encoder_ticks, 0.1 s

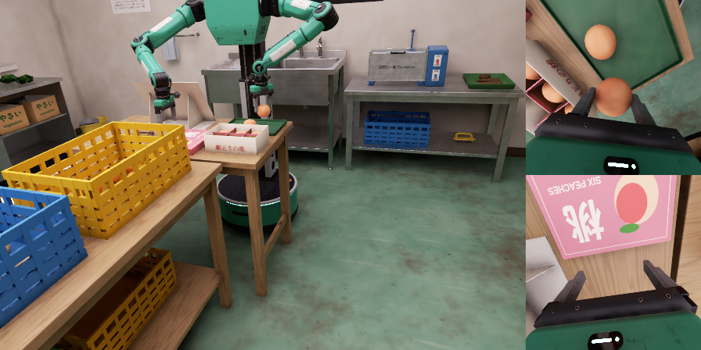R joints 62 30 -90 76 -111 72 139, 631 -181 911, 0 -1 -100, 100 1 0, 110. L joints 78 51 -121 116 61 -58 -58, 425 256 935, 0 0 -100, -72 70 0, 66. Torso joints 850. Base. Camera 2125 919 1435, -84 -34 -43, -35 94 -7
2757,2390,1028,2914,781,2862,3631,110,2937,2631,666,3373,2744,1383,1384,66,850,0,0,2048

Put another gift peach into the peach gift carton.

2758,2390,1028,2914,781,2862,3631,110,2954,2584,698,3292,2825,1376,1322,61,850,0,0,2048
